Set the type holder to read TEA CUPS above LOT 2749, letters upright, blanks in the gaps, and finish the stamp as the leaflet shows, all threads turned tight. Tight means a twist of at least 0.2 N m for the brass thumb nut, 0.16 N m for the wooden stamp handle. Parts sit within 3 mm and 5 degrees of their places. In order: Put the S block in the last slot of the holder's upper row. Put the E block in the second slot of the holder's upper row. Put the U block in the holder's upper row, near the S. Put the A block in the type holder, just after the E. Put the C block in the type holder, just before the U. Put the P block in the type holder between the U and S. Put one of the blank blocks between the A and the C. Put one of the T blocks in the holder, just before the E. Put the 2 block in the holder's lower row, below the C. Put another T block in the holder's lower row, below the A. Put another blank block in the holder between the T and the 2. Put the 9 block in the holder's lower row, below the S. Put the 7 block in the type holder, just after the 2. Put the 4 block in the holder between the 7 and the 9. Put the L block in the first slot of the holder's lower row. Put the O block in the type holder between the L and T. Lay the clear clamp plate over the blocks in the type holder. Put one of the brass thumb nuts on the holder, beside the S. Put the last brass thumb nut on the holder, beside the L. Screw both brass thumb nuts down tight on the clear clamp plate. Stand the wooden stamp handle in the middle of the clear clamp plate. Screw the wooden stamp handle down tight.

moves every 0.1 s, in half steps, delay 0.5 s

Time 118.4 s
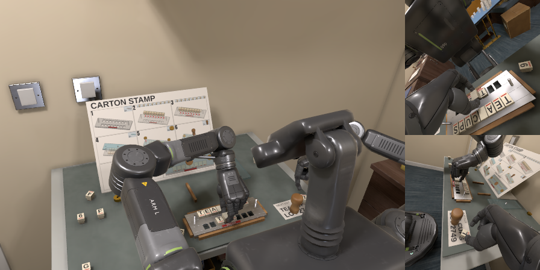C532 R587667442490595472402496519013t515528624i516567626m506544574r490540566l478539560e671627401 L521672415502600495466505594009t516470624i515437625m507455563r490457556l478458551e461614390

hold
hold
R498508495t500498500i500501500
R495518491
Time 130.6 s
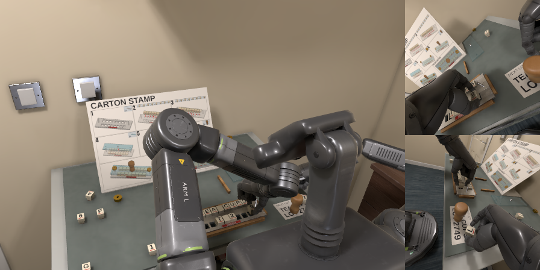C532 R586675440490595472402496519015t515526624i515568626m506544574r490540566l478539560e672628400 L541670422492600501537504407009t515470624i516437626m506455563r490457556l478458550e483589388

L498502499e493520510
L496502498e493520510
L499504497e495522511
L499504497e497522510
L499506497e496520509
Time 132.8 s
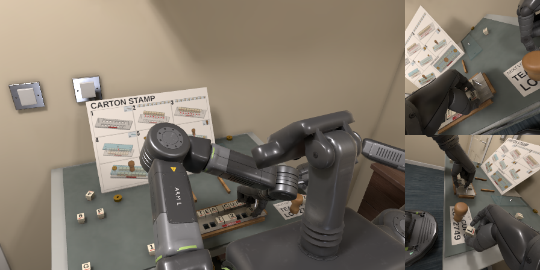C532 R586674440490595472402496519015t515526624i515568626m506544574r490540566l478539560e672629400 L541673423492600501537504407009t515470624i516437626m506455563r490457555l478458550e479601392

R497446496 L499452497t500503500i500496500m500500501r500500501l500500501e489506499
R499464497 L499434497t500502500m500501505r500502504l500501503
R499482497 L498428499m500502507r500503505l501503504
L499430497i499500500m500502508r500502506l500501504e499456479
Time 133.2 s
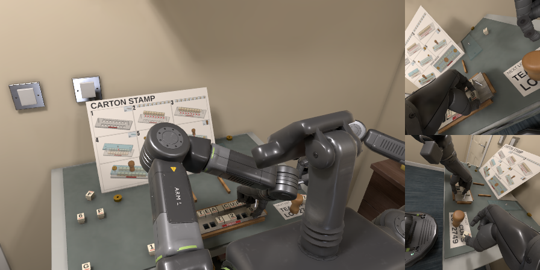C532 R586661440490595472402495519015t515526624i515568626m506544574r490540566l478539560e671627401 L541673422492600501537504407013t515473625i516435626m506455563r490457556l478458550e479600392

L499448497m500500506l500501503e503460481
L499466497m500500505l500500502
L499484497m500500502r500500502l500500502
Lm500500502r500500502
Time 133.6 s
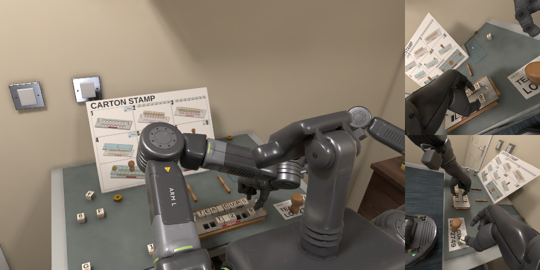C532 R586653440490595472402496519015t515526624i515568626m506544574r490540566l478539560e671626402 L541660423492600501537504407016t515475624i516431626m506456567r490459559l478460553e476598391

Lr500500502l500500502
Lr500500502
Lr500500502l501500502 B499500500
B491500500
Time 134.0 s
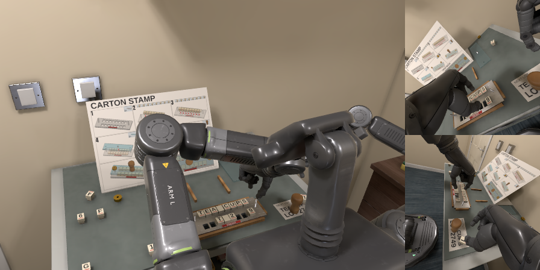C532 R586653440490595472402496519015t515526624i515568626m506544574r490540566l478539560e671626402 L541653422492600501537504407016t515475624i515431626m506457573r490460563l478461556e476593388

Ll501500501 B478501500
B468502500
B470501499
L498496495 B482500499
hold
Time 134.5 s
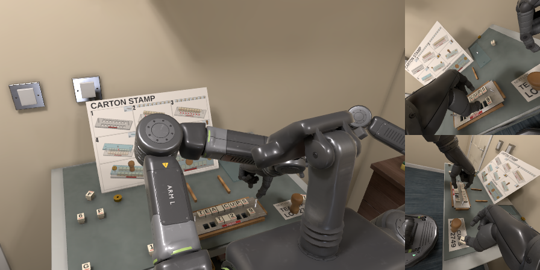C532 R586653440490595472402496519015t515526624i515568626m506544574r490540566l478539560e671626401 L541653422492600501537504407016t515475625i515431626m507457574r490460566l478460559e477593387

hold
hold
hold
L503494488503500499500
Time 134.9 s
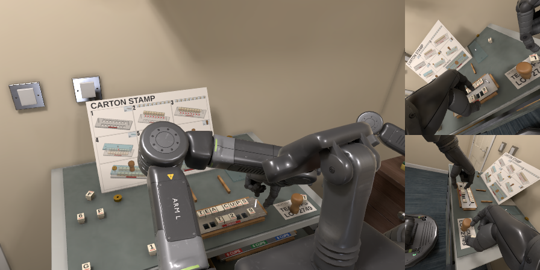C532 R591652427490596473402495519015t515526624i515568626m506544574r490540566l478539560e675626390 L546652409491600502537505407016t515475625i515431626m507457574r490460566l479461559e481592376

hold
hold
hold
hold
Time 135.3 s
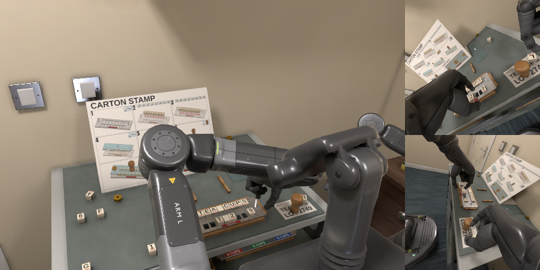C532 R590653430491595471402496519015t515526624i515568626m506544574r490540566l478539560e675626391 L545653412492600500537503407016t515475625i515431626m507457574r490460566l479461559e480593376

hold
R495498506503506499500t500498500i500502500
R488500521503516499500
R475504541505530498500
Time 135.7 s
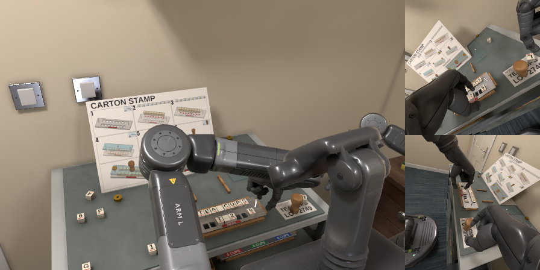C532 R591653428490595472402496519015t515526624i515568626m506544574r490540566l478539560e675626390 L546653411492600501537504407016t515475625i515431626m507457574r490460566l479461559e481593376

R465508563508544497500
R454510584512558495500
R447510599513570491500
R442510605513574491500e451468554
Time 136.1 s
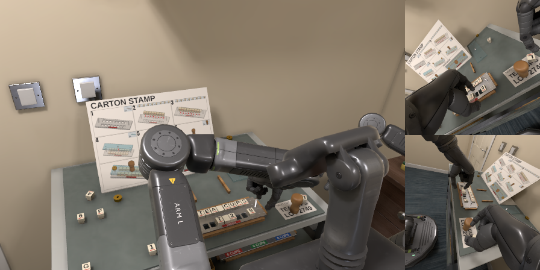C532 R590653430490596473403496522016t515525624i515569626m506544574r490540566l478539560e675625391 L545653411492600501537504407016t515475625i515431626m507457574r490460566l479461559e481593376

R438512608514576489500e435460564
R438512608512576488500e417452570
R440512609511576487500
R439510611510576485500
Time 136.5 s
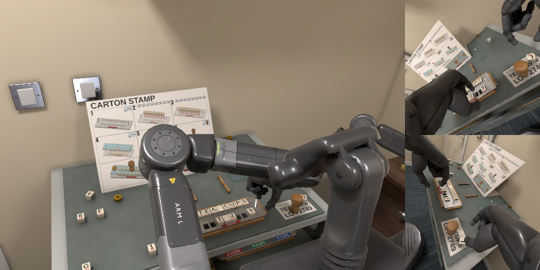C532 R583655443485597481413497549018t515524624i515570626m506544574r490540566l478539560e672624395 L545653411492600501537504407016t515475625i515431626m507457574r490460566l479461559e481593376

R440512604507572486500
R449518586504560487500
R463522566503546488500e386494538
R482524536504528493500
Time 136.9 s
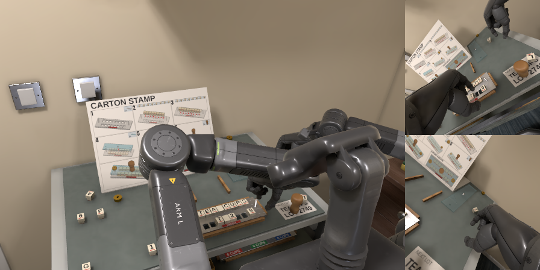C532 R569659469488599497456497590018t515524624i515570626m506544574r490540566l478539560e652613413 L545653411492600501537504407016t515475625i515431626m507457574r490460566l479461559e481593376

R495522511
R501514498
hold
hold
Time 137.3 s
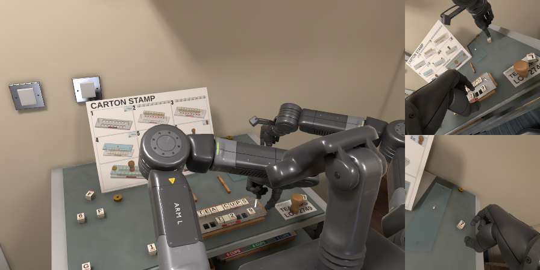C532 R558663490498600503501497600018t515524624i515570626m506544574r490540566l478539560e626610424 L545653411492600501537504407016t515475625i515431626m507457574r490460566l479461559e481593376

hold
R496506498
R494516499
R491526500
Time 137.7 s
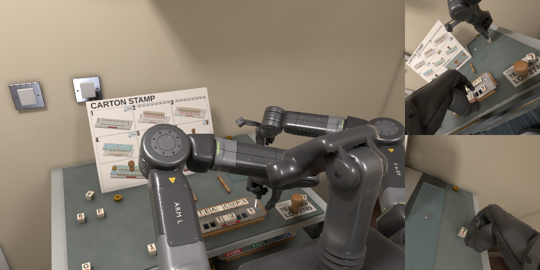C532 R557667493501600504509496599018t515524624i515570626m506544574r490540566l478539560e623611425 L546653411492600501537504407016t515475625i515431626m507457574r490460566l479461559e481592376

R494530499
R496526498
R499516497
hold
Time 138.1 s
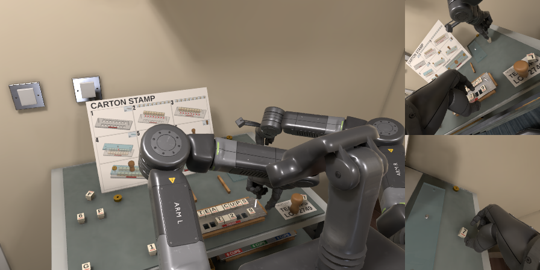C532 R557667494501600504509495599018t515524624i515570626m506544574r490540566l478539560e622611426 L545653411492600501537504407016t515475625i515431626m507457574r490460566l479461559e481592376

R499500497
hold
hold
Rt500505500i500494500
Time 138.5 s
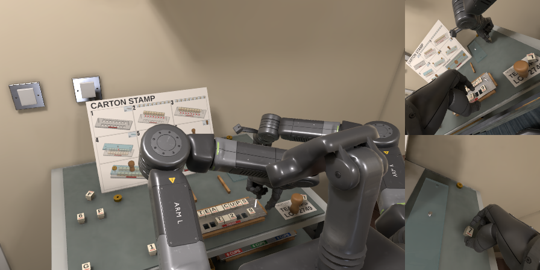C532 R556674494501600504509496599018t515524624i515570626m506544574r490540566l478539560e621614427 L545653411492600501537504407016t515475625i515431626m507457574r490460566l479461559e481592376

hold
Ri500494500
Rt500504500i501493500
Rt500501500i501493500
Rt500503499i500495498
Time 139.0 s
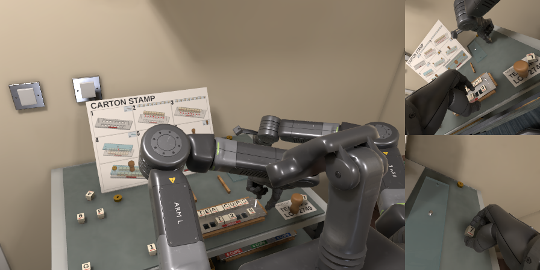C532 R556675494501600504509496599017t515525624i515569626m506544574r490540566l478539560e621615427 L545653411492600501537504407016t515475625i515431626m507457574r490460566l479461559e481592376

Rt501508498i501492497m500500497r500500498l501500498
Rt501513497i501490496r500500497
R499490497t501513497m500500497l501500497 L492498498
R499478497t501513497i502489497m500500497r500500497l501500497 L481500502500502500500
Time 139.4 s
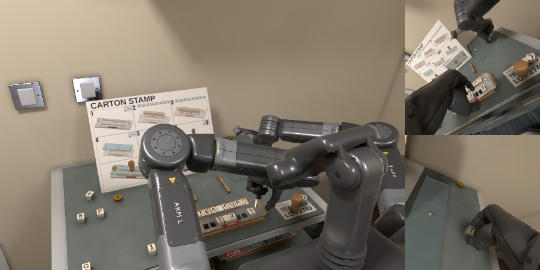C532 R556675494501600504509495599010t515528625i516563627m506544574r490540566l478539560e621615427 L545653411492600501537504407016t515475625i515431626m507457574r490460566l479461559e481592376

R497458492500498500500m500500497r500500497 L459500507500506500500
R494436481500496500500m500500497r500500497l500500498e507466490 L433502510501510498500
R483434452500492500500m500500497r500500497l500500498 L405504516501512498500
R469454409500486500500 L383506521501514498500
